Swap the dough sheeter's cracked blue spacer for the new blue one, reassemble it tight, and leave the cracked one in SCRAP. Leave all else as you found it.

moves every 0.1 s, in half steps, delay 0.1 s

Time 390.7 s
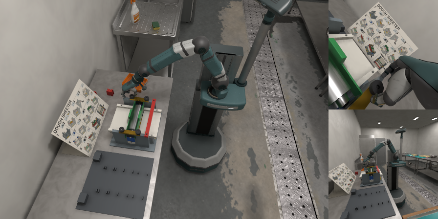C554 R447777481500600501401501489037t512509624i515578625m506543574e553682494

R495500479t504509500
R496500491t506512500
Rt508514500
Rt509516500
R494500495t510518500
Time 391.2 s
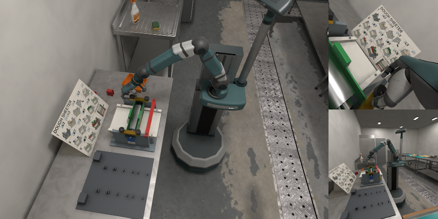C554 R447777478501600502401501487039t510507624i515578625m506543574e552683493

R483500485499498502500t510519500
R465500468499496502500t511520499
R479500462499494502500t513524499
R524500472499494502500t512529498
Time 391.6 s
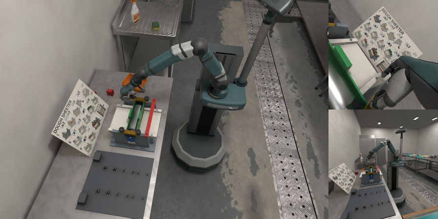C554 R444777474500600501401500485034t517511625i515578625m506543574e550684492

R558500514500502500500t500505499
R547494565499512502500t495491501
R505500573500514500500t494488501
R466504539t495491501
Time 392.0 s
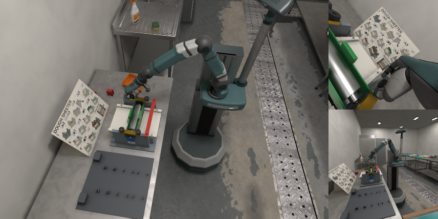C554 R452777481499600501401499489023t519523624i515578625m506543574e556681494

R462502496501500498500t497495500
R478502468500494500500t498498500
R487502455500492500500
R486500450499490502500t505508500
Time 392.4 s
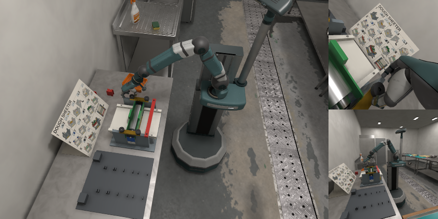C554 R447777480500600502401501488038t507508624i515578625m506543574e553683494

R485500456t512512501
R488500471499496502500t515518501
hold
R502498501500500500500t501502500
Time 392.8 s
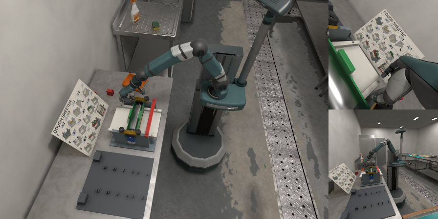C554 R445778473500600502401500484030t515516624i515578625m506543574e551684492

R502498501t498497500
R500488500
R497470501
R503454504t499492500i500507500
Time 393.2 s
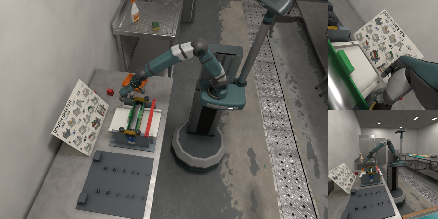C554 R445776473500600502401500484029t516517624i515578625m506543574e551684492

R508452506500502500500
R519456519499504502500
R539458538499508502500
R555456554499510502500
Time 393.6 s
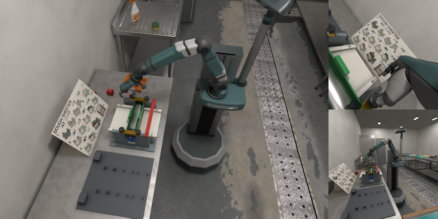C554 R448766476499600501401499486039t515510624i515584625m506543574e556681493

R564452563499512502500
R565452566499514502500
R566452568499516502500
R566452568499516502500
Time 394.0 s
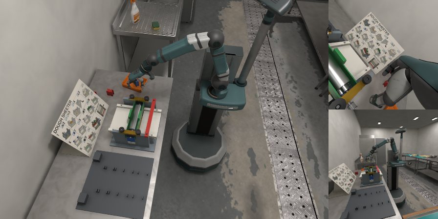C554 R461756488497600500400497495040t515509624i515584625m506543574e572674497

R562452566499516502500
R554460557499514502500
R541470546502510501500
R525482529500506500500
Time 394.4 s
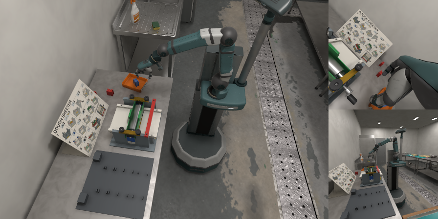C554 R472748499495600500400495505040t515509624i515584625m506543574e588671499

R510492514
hold
hold
hold
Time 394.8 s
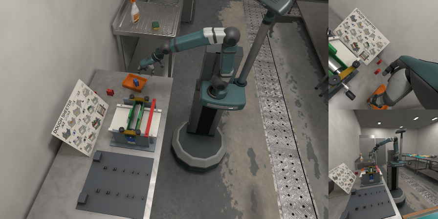C554 R475746503495600500400495508040t515509624i515584625m506543574e592670499

R500500500500500500500
hold
hold
hold
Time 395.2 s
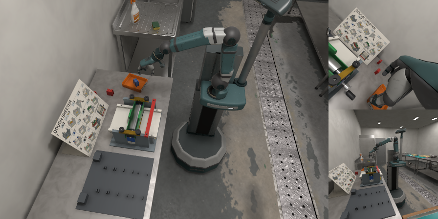C554 R475746503495600500400495508040t515509624i515584625m506543574e592670499

hold
hold
hold
hold
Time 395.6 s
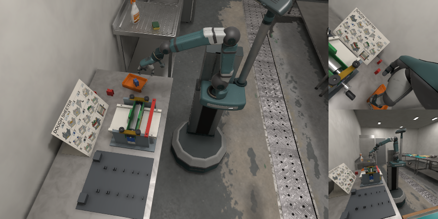C554 R475746503495600500400495508040t515509624i515584625m506543574e592670499

done
